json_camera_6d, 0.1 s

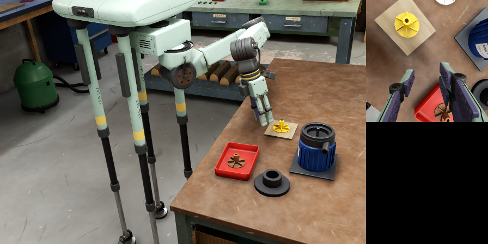R 269 -17 1287, 32 87 38, 35 26 -90, 43. Base. Camera 752, -8 -86 -50
{"arm": {"position": [0.269, -0.017, 1.287], "rotation": [0.881, -0.417, 0.224, 0.353, 0.262, -0.898], "gripper": 0.043}, "base": [0.000, 0.000, 0.000]}

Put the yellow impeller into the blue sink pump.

{"arm": {"position": [0.304, -0.039, 1.322], "rotation": [0.858, -0.475, 0.197, 0.329, 0.213, -0.920], "gripper": 0.043}, "base": [0.000, 0.000, 0.000]}
